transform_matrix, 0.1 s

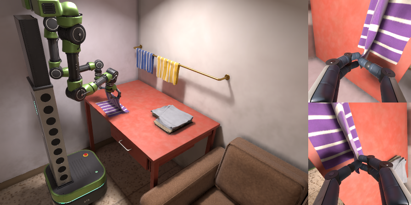R 418 -93 929, 48 3 -87, 86 -20 47, 0, tips 0 -4 141, 12 5 144, -12 6 144. L 424 143 928, 48 3 -88, -86 -16 -48, 0, tips 0 5 141, 12 -6 144, -12 -7 144. Base. Camera -308 -1535 1747, 54 70 -47, 80 -60 4
right matrix: 0.163 0.860 0.484 0.418 0.979 -0.200 0.026 -0.093 0.119 0.470 -0.875 0.929; gripper: 0.000; thumb: 0.000 -0.004 0.141; index: 0.012 0.005 0.144; middle: -0.012 0.006 0.144
left matrix: 0.152 -0.862 0.483 0.424 -0.987 -0.158 0.028 0.143 0.052 -0.481 -0.875 0.928; gripper: 0.000; thumb: 0.000 0.005 0.141; index: 0.012 -0.006 0.144; middle: -0.012 -0.007 0.144
base: 0.000 0.000 0.000

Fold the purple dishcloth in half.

right matrix: 0.163 0.860 0.483 0.420 0.979 -0.200 0.026 -0.093 0.119 0.468 -0.875 0.928; thumb: 0.000 0.009 0.134; index: 0.012 -0.007 0.138; middle: -0.012 -0.006 0.139
left matrix: 0.152 -0.864 0.480 0.426 -0.987 -0.158 0.028 0.143 0.052 -0.479 -0.877 0.927; thumb: 0.000 -0.008 0.134; index: 0.012 0.005 0.138; middle: -0.012 0.005 0.139
